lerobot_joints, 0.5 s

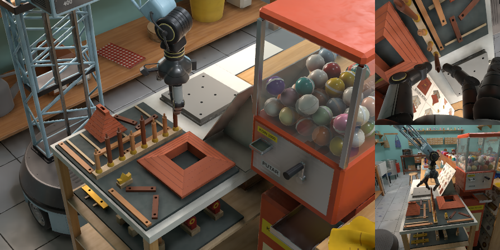R joints 28 49 32 96 -31 48 -131, 746 -65 980, -6 3 -100, -85 52 7, 25, tips 0 -26 176, 30 123 159, 0 23 178, -30 123 159. Torso joints 622. Camera 1872 -1013 2041, -59 52 -62, 68 74 -2
{"j1.pos": 28.3, "j2.pos": 49.5, "j3.pos": 32.1, "j4.pos": 96.1, "j5.pos": -31.3, "j6.pos": 47.7, "j7.pos": -130.7, "grip.pos": 17, "thumb_x.pos": 0.0, "thumb_y.pos": -25.6, "thumb_z.pos": 175.7, "index_x.pos": 30.3, "index_y.pos": 122.7, "index_z.pos": 158.9, "middle_x.pos": 0.0, "middle_y.pos": 22.8, "middle_z.pos": 178.0, "ring_x.pos": -30.3, "ring_y.pos": 122.7, "ring_z.pos": 158.9, "t1.pos": 621.8}

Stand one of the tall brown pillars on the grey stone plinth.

{"j1.pos": 28.3, "j2.pos": 49.5, "j3.pos": 32.1, "j4.pos": 96.3, "j5.pos": -31.4, "j6.pos": 47.4, "j7.pos": -130.6, "grip.pos": 11, "thumb_x.pos": 0.0, "thumb_y.pos": -20.7, "thumb_z.pos": 175.7, "index_x.pos": 30.3, "index_y.pos": 125.1, "index_z.pos": 156.7, "middle_x.pos": 0.0, "middle_y.pos": 17.8, "middle_z.pos": 178.0, "ring_x.pos": -30.3, "ring_y.pos": 125.1, "ring_z.pos": 156.7, "t1.pos": 621.7}
